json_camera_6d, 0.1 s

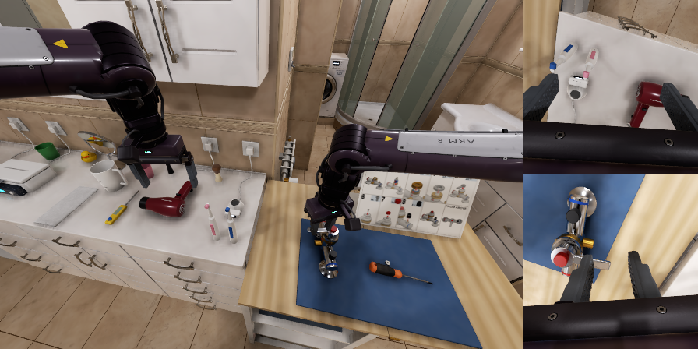R 170 154 556, 0 75 66, -96 19 -21, 36. L -227 18 477, 0 75 66, -100 0 0, 110. Base. Camera 731, 0 -75 -66
{"right": {"position": [0.170, 0.154, 0.556], "rotation": [0.286, 0.635, -0.718, -0.958, 0.191, -0.213], "gripper": 0.036}, "left": {"position": [-0.227, 0.018, 0.477], "rotation": [0.004, 0.663, -0.749, -1.000, 0.002, -0.003], "gripper": 0.110}, "base": [0.000, 0.000, 0.000]}

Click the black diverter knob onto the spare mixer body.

{"done": true}
